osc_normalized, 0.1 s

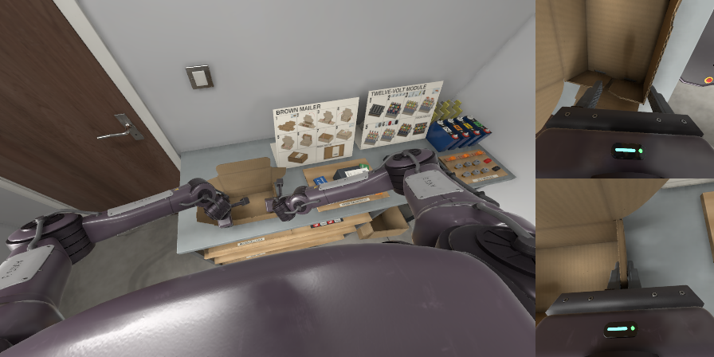R 457 -124 36, 57 -2 -82, -2 -100 1, 9. L 419 96 58, 24 2 -97, -97 -7 -24, 80. Base. Head -12 58. Camera 122 -14 778, 52 -11 -85, -21 -98 0

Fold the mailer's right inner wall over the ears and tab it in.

[-0.003, -0.002, -0.025, 0.000, 0.000, 0.000, 0.88, -0.001, -0.002, 0.001, 0.000, 0.000, 0.000, -0.45, 0.000, 0.000, 0.000, 0.000, 0.000]
